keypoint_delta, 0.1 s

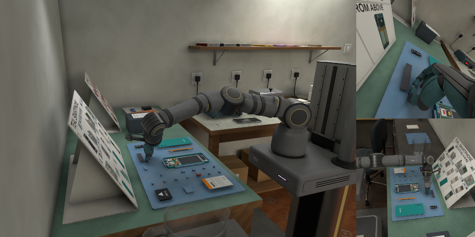R -112 447 889, -14 99 0, 2 0 100, 0, tips 15 30 91, 15 47 92, 6 37 62. Base. Camera 452, 0 30 95, 100 -1 0

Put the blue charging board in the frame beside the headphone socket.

R500500500t501503498i501495498m500500498 B500500500
